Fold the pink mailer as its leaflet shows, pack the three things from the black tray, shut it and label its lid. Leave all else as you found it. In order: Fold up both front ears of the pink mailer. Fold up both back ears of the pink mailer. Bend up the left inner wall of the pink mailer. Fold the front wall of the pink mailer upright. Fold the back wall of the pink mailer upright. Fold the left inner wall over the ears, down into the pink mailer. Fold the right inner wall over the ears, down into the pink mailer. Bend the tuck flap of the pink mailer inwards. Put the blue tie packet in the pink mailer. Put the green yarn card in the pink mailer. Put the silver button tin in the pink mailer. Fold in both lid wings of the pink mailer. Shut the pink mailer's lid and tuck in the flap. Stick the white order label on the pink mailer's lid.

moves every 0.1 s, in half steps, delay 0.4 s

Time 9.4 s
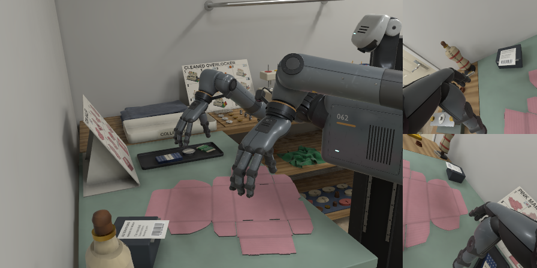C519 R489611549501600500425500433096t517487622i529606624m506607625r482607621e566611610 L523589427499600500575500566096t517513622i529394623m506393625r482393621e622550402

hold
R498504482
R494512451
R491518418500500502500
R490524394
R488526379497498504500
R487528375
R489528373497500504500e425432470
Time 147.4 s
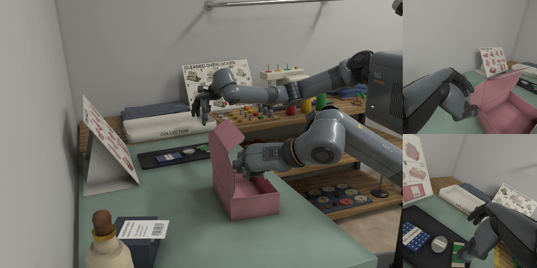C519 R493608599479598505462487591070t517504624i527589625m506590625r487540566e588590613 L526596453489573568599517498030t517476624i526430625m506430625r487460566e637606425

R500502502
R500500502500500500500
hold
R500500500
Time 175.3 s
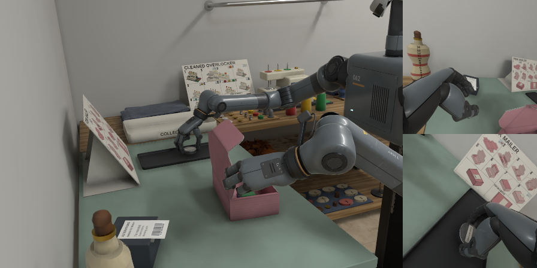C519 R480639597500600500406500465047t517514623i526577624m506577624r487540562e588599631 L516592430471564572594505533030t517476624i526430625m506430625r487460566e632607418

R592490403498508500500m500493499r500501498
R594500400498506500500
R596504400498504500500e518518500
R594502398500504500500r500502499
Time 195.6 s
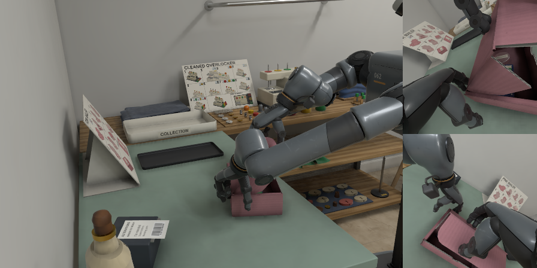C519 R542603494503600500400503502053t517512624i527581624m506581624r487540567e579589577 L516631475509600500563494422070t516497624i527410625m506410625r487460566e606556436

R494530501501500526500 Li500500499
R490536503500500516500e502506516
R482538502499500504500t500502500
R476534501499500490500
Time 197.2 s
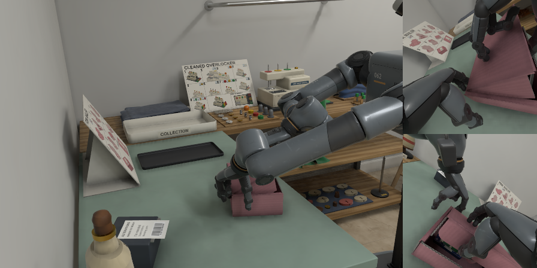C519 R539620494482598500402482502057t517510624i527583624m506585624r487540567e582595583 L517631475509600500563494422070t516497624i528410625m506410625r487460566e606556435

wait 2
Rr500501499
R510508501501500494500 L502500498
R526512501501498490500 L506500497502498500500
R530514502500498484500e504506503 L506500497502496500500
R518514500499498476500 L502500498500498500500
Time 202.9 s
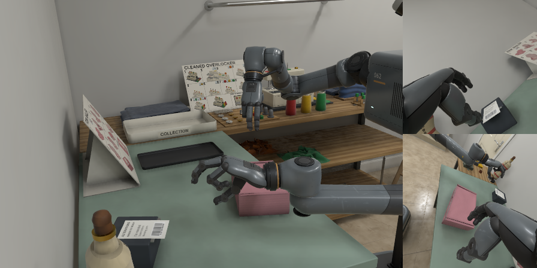C519 R542597546506599516470517406070t516503624i528590624m506590625r487540566e591587624 L497601438421562506561579495060t517491624i527415625m506415625r487460567e636601423

hold
L502500502
hold
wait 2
B505500500
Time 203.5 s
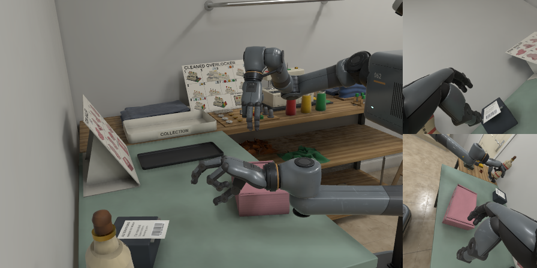C519 R542597546506598517470518406070t516503624i528590624m506590625r487540566e591587624 L497601438421561506561579495060t517491624i527415625m506415625r487460567e636602424

B514500500
L498502500 B522500500
B519500500
hold
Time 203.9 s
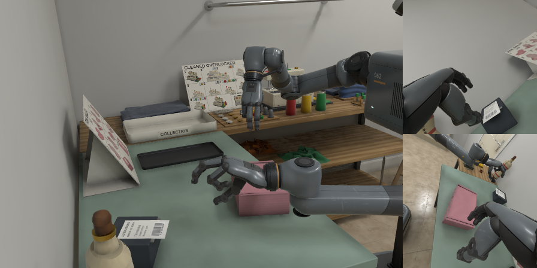C519 R542597546506598517470518406070t516503624i528590624m506590625r487540566e591587624 L497601438421561506561579495060t517491624i527415625m506415625r487460567e636602424

hold
hold
L500514502499500506500t500496500i500504500m500505500 B500500500
L482548500501500508500t500490500i499510500m500510500
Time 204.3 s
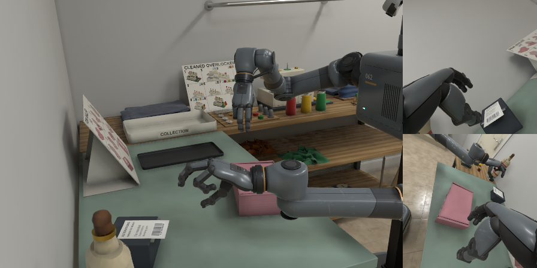C519 R533598545507598517470518406070t516503624i528590624m506590625r487540566e584587623 L488602437422562506562579495060t517491624i527415625m506415625r487460567e629602423

L478566499501498510500t500492500i500504500m500503500r500500499
L484560500500498512500t500500499i500501500m500501500
L492550501501498510500t500498500i500503500m500503500
L494540501501498506500t500492499i500506499m500506499
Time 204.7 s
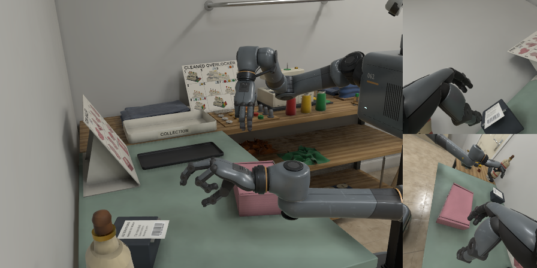C519 R536596545506598517470518406070t516503624i528590624m506590625r487540566e584587623 L489603437420559506559580495056t517490624i527417625m506417625r487460567e629605425

L494524501499500504500t501479496i499511498m500511497r500500497
Lt500500501i500501500m500501500r500500501
Lt500506501
Lr500500502
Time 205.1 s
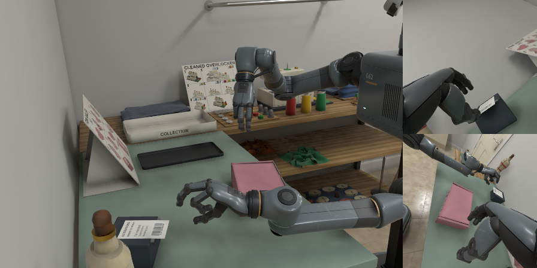C519 R535597545506598517470518406070t516503624i528590624m506590625r487540566e584587623 L486615437416553506553585496045t517484623i526423625m506423625r487460566e624618445

hold
hold
L500500498
hold
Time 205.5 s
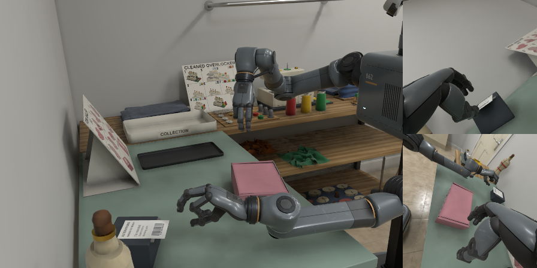C519 R535597545506598517470518406070t516503624i528590624m506590625r487540566e584587623 L485617437415552506552585496037t517480624i526426624m506426624r487460567e623620449

hold
hold
L488516496t500495500i500505500m500505500
L476532495500498498500
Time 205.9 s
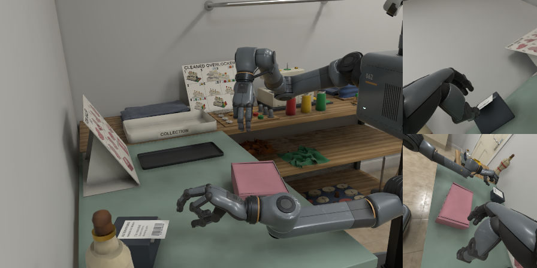C519 R535597545506598517470518406070t516503624i528590624m506590625r487540566e584587623 L485617437415552506552585496040t517482623i526425625m506425624r487460567e623620449

L462538497t500495500m500505500
L454536498t500496500i500505500m500505500
L452524500t500496500m500505500
L456512500t500496500i500505500m500505500
L464502501t500496500i500505500m500505500
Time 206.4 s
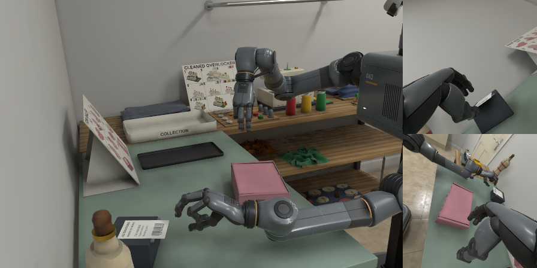C519 R535597545506598517470518406070t516503624i528590624m506590625r487540566e584587623 L483621436415553505553585496033t517478623i526429625m506429625r487460567e620619451

L476500501502498498500t500496500i500505500m500505500
L488500502t500496500i500505500m500505500
R500500500 Lt500496500i500505500m500505500
Lt500496500i500505500m500505500
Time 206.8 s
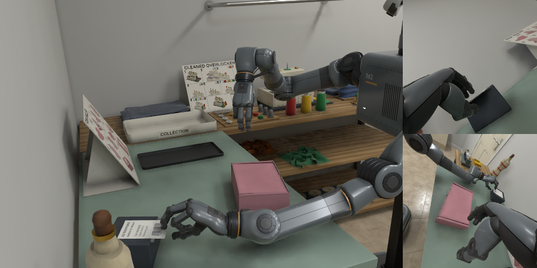C519 R535597545506598517470518406070t516503624i528590624m506590625r487540566e584587623 L472626436415553506553585496023t517474624i525434625m506435625r487460567e607609457

L500500498t500496500i500505500m500505500
Lt500496500i500505500m500505500
Lt500495500i499505500m500501500
L500502500t500495500i500504500
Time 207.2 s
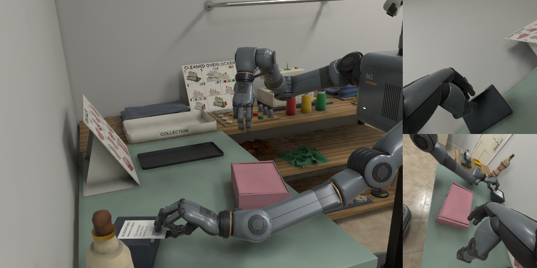C519 R535597545506598517470518406070t516503624i528590624m506590625r487540566e584587623 L469626437416553505553585497012t517469624i525440625m506441625r487460567e602604459

L498502500t500494499i500501499
Lt500496498i500504498m500504498
Lt500492497i499507497m500506497r500500498
Lt501489496i499509497m500508497r500500497
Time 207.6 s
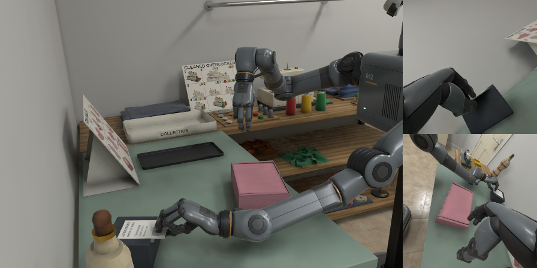C519 R535597545506598517470518406070t516503624i528590624m506590625r487540566e584587623 L469626437416553505553585497004t517465624i524445625m506444625r487460567e602604459

L500504500500500500500r500500497
Lr500500497
Lr500500497
L500506500r500500497
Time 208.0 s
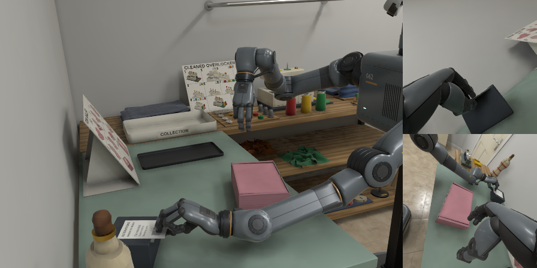C519 R535597545506598517470518406070t516503624i528590624m506590625r487540566e584587623 L469626437415553505553585497002t517464623i524446625m506445625r487460566e602603459

R500502500 L500502500r500500497
R500504500 L502498500r500500497
R500506500 L506496499
R500506500 L512494500r500499498
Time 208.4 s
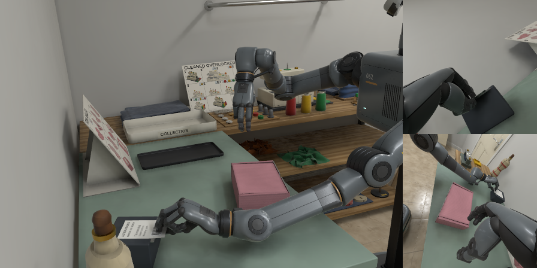C519 R535597545506598517470518406070t516503624i528590624m506590625r487540566e584587623 L469626437415553505552585497000t517462623i524446625m506445625r487460562e602603459

R502506500 L524490499
R504504501 L536484499
R504504499 L545478496r500499499
R500506498 L549476496
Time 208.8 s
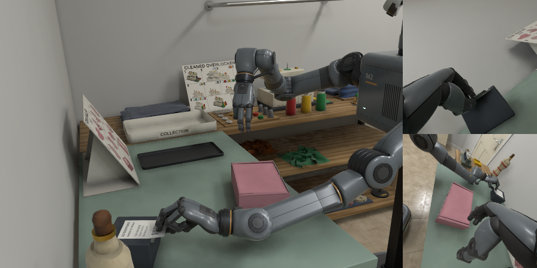C519 R535598545506598517470518406070t516503624i528590624m506590625r487540566e584587623 L469625437415553505553585497000t517461623i524446625m506446625r487460559e603605458

R498508500 L557470498499502504500
R500508500 L565460499499502508500
R502506500 L573448498501500510500
R502506500 L574444504501500510500
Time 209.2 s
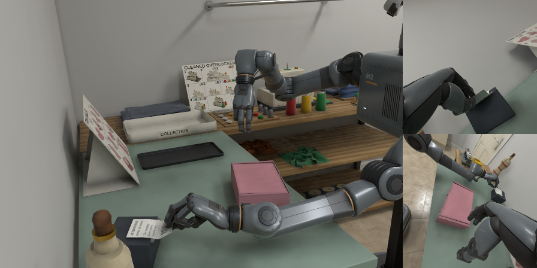C519 R535599545506598517470518406070t516503624i528590624m506590625r487540566e584588623 L476622436415553505553585498000t517460622i524448625m506448624r487458557e612613455

R500508500 L568452537
R500508500 L559462572
R500506502 L554468590500498502500
R502506502 L556470594
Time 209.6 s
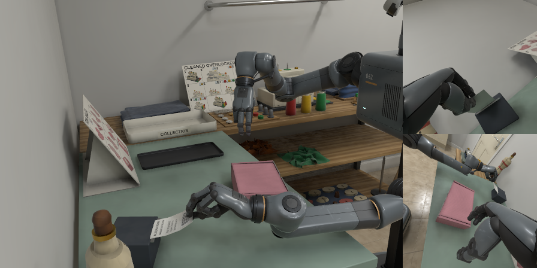C519 R535601545506598517470518406070t516503624i528590624m506590625r487540566e585588623 L490613435413550505549587497000t517460622i524448625m506448624r487458557e628622447

R502506500500500502500 L558478595502498502500e545518512
R500504500 L560486595502498502500e543520522
R500504500 L560492597500498502500e542524534
R500506500 L559496599500498502500e543524544
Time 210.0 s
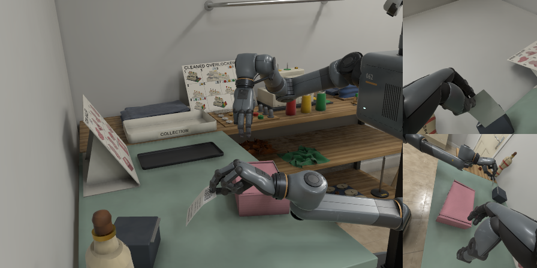C519 R535602545506598517470518406070t516503624i528590624m506590625r487540566e585589624 L503605448412547504547588498000t517460622i524448625m506448624r487458557e642626444

L560502597500498502500e543524554
R500504500 L562502597
R500504500 L562502595500498502500e542518560
R502504500 L560500595e535510539
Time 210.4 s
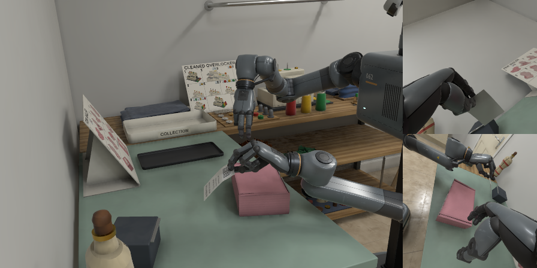C519 R535603545505598517470518406070t516503624i528590624m506590625r487540566e586590624 L516601468411546502546589499000t517460622i524448625m506448624r487458557e651631448

R502504500 L554502590e527504522
R500504500 L550502581500500500500e516500502
L540502564500498500500e508500499
R500502500 L528502544
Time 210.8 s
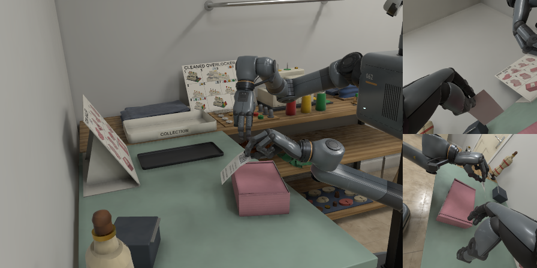C519 R535604545505598517470518406070t516503624i528590624m506590625r487540566e586590624 L528601487411545501545589500000t517460622i524448625m506448624r487458557e661635461

R500502500 L515502524
hold
hold
hold
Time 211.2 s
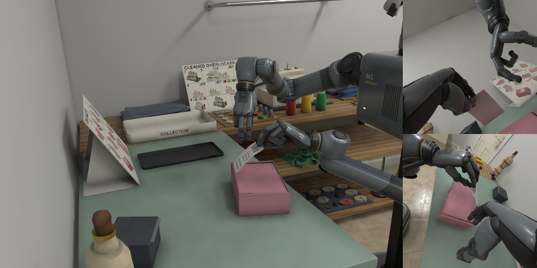C519 R535605545505598517470518406070t516503624i528590624m506590625r487540566e586590624 L541601506410544499544590501000t517460622i524448625m506448624r487458557e665636464

hold
R498502486 L505520495500500502500
R496504467 L509538491
R496506453 L507540491
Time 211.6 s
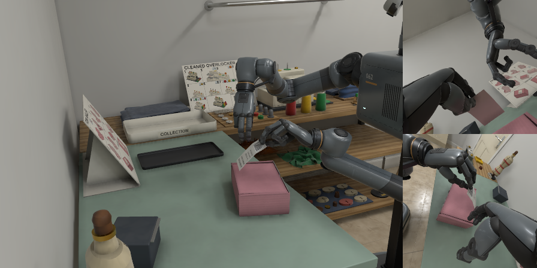C519 R535605545505598517470518406070t516503624i528590624m506590625r487540566e587590625 L543601510410544499544590501000t517460622i524448625m506448624r487458557e666636465

R495508447500498500500 L503530494
R496512443 L504530499501500494500
R496516439 L508532501501500490500t501493498i499507497r500499500
R500522443498500502500 L514532502502500488500
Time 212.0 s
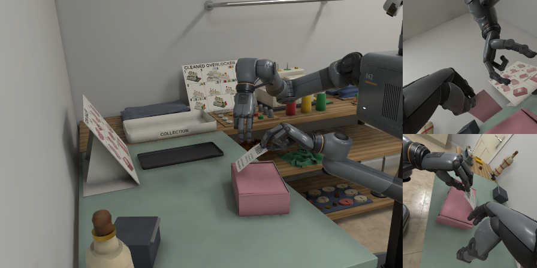C519 R535606542506598517470518406070t516503624i528590624m506590625r487540566e585591622 L544605509410544499544590500000t517460622i524448625m506448624r487458557e668635463

R505530450 L516530500500500488500
R509532463 L516526500499500490500
R510530473 L514522502499500492500
R507528479 L508516501501500494500
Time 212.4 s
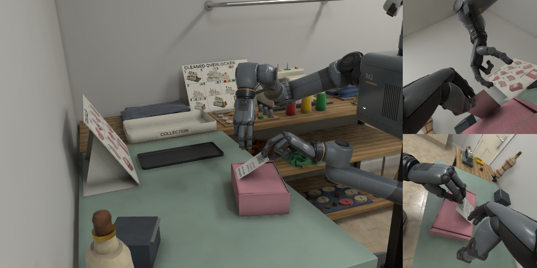C519 R534608530506598517471518406070t516503624i528590624m506590625r487540566e580591614 L545612508412547499547588501000t517460623i524448624m506448624r486458557e671635461

R506524483 L504512499501500496500
R507526491 L502508498
R508528497500498500500 L500504500500500498500
R508528501
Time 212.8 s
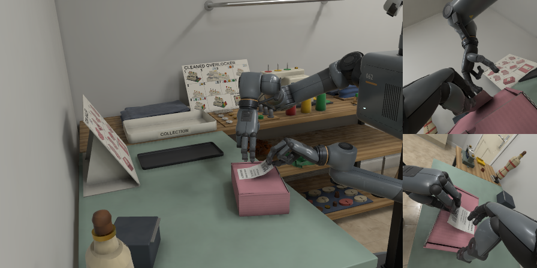C519 R535615521505598517471517406070t516503624i528590624m506590625r487540566e579594609 L548619508415553499553585501000t517461623i524448624m506448624r486457557e675635462

R506524501 L500502500
R504518501
R502514500 L500500500
Rm500501500
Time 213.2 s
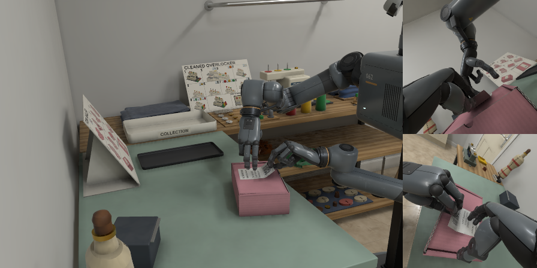C519 R537621519505598516471517406070t516503624i528590624m506590625r487540566e580597608 L549621508417555499555583501000t517461623i524448624m506448624r486457557e676634462

R500512502
Rm500502500
hold
Lt501494498i500504499m500502499
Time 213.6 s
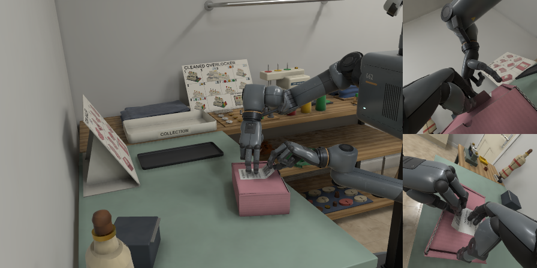C519 R537624518505599515471516406069t516503624i527589624m506589624r487540566e582598609 L549621508417556499555583501000t517461623i524449624m506448624r486457557e676634462

Ri500502501m500503501 Lt500498499i500501499m500501499
Lt500501500i500499500m500499500
Lt500501500
Rm500503500 Lt500501500i500498500m500497500
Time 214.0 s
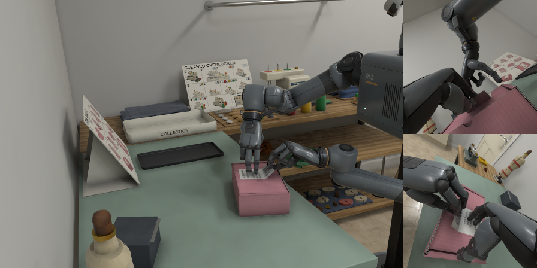C519 R537624518505599515471515405069t516503624i527589624m506589624r487540566e582598609 L549621508417555499555583501000t517461623i524449624m506448624r486457557e676634462

Ri500503500 Lt500502500i500497500m500497500
Lt500506500i501492500m500492500r500501501
Rm500503500 Lt501507500i501492501m500492501r500501505
Ri500503499 Lt501507500i501493501r500501505
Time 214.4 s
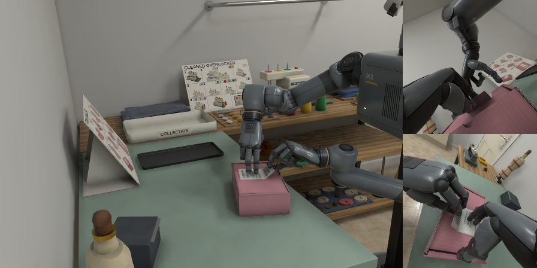C519 R537624518505599515471515405069t516503624i527589625m506589625r487540566e582598609 L549621508417555499555583501000t517463623i524448624m506447624r486457557e676634462

Lt501505500r500501505
Lm500499500r500501505
Ri500504500 Lr500501504
L500500500r500501503
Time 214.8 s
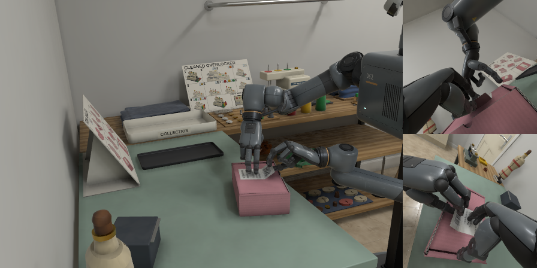C519 R537624518504599515471515405070t516503624i527589625m506590624r487540566e582598609 L549621508417555499555583501012t516469623i525441624m506440624r487458558e676634462

Rm500502501 Lt500499500
L500498500
L502498500t500498500
Rm500502501 L506498499t500497500
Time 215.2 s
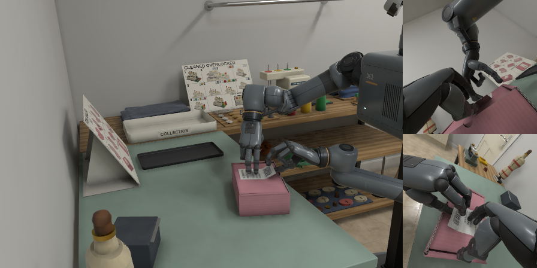C519 R537624518504599515471515406070t516503624i527589625m506590624r487540566e582598609 L549621508417555499555583501020t517474623i525438625m506438625r487459565e676634462

L508500499
L512498500t500497500
Ri500505499 L514498500t500497499
R500512502m500503501 L514498500500500500500t500497499
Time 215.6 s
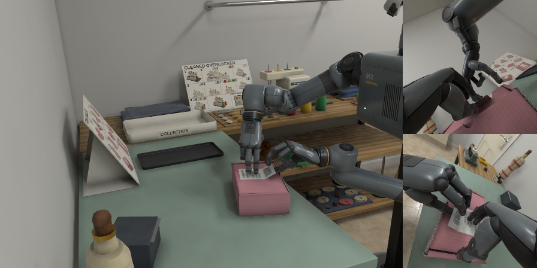C519 R537624518504599515471515405070t516503624i527589625m506590624r487540566e582598609 L549621508417555499555583501020t517474624i525438625m506437625r487460566e676634463

hold
Ri500501500 L500500500t500498500
Lt500499500
Ri500499500
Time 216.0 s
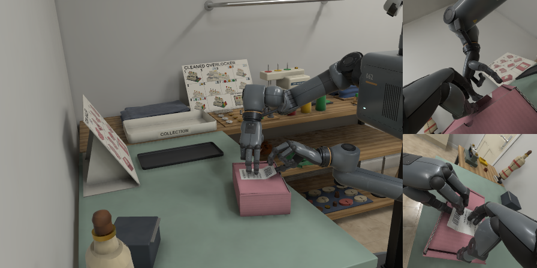C519 R537624518504599515472515405070t516503624i528590625m506590624r487540566e582598609 L551620508417555499555583501018t517472624i525438625m506437625r487460566e678634462

Ri500498500
L498502500
Ri500497500
Rm500504502 L496504499
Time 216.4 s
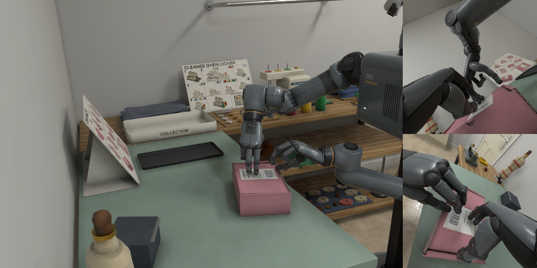C519 R537624518504599515471515405072t516503624i528593624m506590624r487540566e582598609 L552620508417555499555583501015t517469623i525438625m506437625r487460566e679634462

Ri500498501
hold
Rm500505501
hold
L504500501
L512500502
L519500496
Ri500500499m500505501 L524496485500500502500
